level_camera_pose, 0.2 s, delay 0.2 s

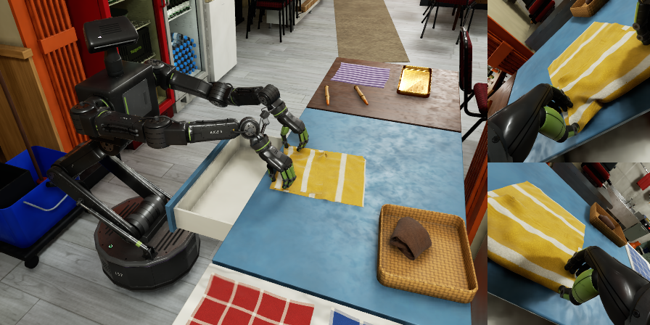R 106 841 1082, 1 100 -1, 92 -1 -39, 34, tips 15 23 124, 21 71 125, 4 71 125, -12 72 121, -28 74 109. L 170 842 1295, 1 100 1, -93 0 37, 34, tips 15 -23 124, 21 -71 126, 4 -71 126, -13 -72 122, -28 -74 109. Base. Camera 1661, -1 58 82, 100 3 0
R526710520501600499592499461034t500500500i500500500m500500500r500500500l500500500 L542710574501600501407500537034t500500500i500500500m500500500r500500500l500500500 B500500500

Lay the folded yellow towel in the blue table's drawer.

R526712521501600499592499461034 L542712574501600501407500537034t499500500
